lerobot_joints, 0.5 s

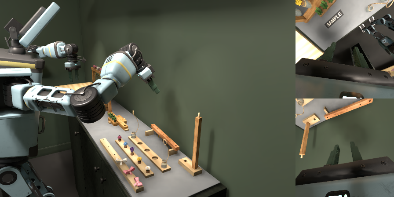R joints 97 57 -59 99 66 -93 45, 563 -382 318, 57 -9 -82, 18 98 2, 32. L joints 135 75 -110 122 -75 96 -3, 348 362 235, -1 -1 -100, -76 -65 2, 51. Torso joints 502. Base. Camera 45 -1235 602, 46 83 -31, 87 -49 1
{"right_j1.pos": 97.3, "right_j2.pos": 57.5, "right_j3.pos": -59.2, "right_j4.pos": 98.5, "right_j5.pos": 65.7, "right_j6.pos": -92.5, "right_j7.pos": 44.6, "right_grip.pos": 29, "left_j1.pos": 134.9, "left_j2.pos": 74.6, "left_j3.pos": -109.6, "left_j4.pos": 121.7, "left_j5.pos": -74.8, "left_j6.pos": 96.4, "left_j7.pos": -3.2, "left_grip.pos": 46, "t1.pos": 502.4, "forward.pos": 0.0, "left.pos": 0.0, "turn_left.pos": 0.0}

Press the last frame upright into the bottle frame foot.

{"right_j1.pos": 98.3, "right_j2.pos": 62.7, "right_j3.pos": -59.4, "right_j4.pos": 79.5, "right_j5.pos": 65.2, "right_j6.pos": -86.4, "right_j7.pos": 30.1, "right_grip.pos": 29, "left_j1.pos": 135.0, "left_j2.pos": 74.6, "left_j3.pos": -109.5, "left_j4.pos": 121.7, "left_j5.pos": -74.7, "left_j6.pos": 96.5, "left_j7.pos": -3.1, "left_grip.pos": 46, "t1.pos": 501.9, "forward.pos": 0.0, "left.pos": 0.0, "turn_left.pos": 0.0}
